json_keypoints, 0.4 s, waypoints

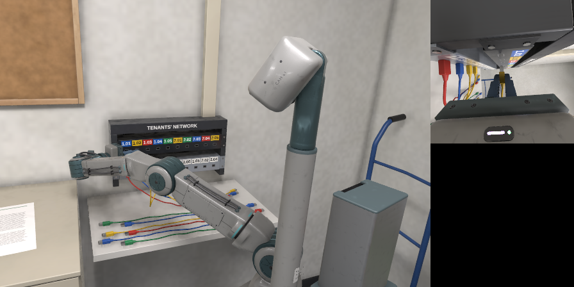R 722 85 219, 14 -99 -1, 0 -1 100, 11. Base. Camera -416 627 660, 74 -61 -30, -62 -78 5
{"arm": {"points": [705.3, 204.2, 220.1, 722.3, 85.5, 203.7, 722.4, 85.3, 234.4]}, "base": [0.0, 0.0, 0.000]}

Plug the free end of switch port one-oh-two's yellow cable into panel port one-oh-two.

{"arm": {"points": [705.9, 203.4, 220.1, 723.1, 84.8, 208.8, 723.2, 84.6, 229.0]}, "base": [0.3, 0.0, -0.001]}
